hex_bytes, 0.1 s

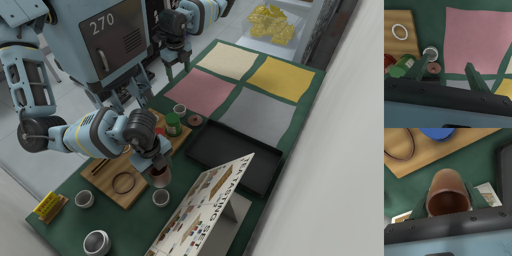R -127 626 323, 7 100 -6, 70 -1 71, 68. L -75 565 721, 1 100 0, 73 -1 68, 75. Base. Camera 729, -3 78 62, 100 4 0

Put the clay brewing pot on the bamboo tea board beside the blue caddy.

85C7467F780A7F9894700800800800800800800513800800800
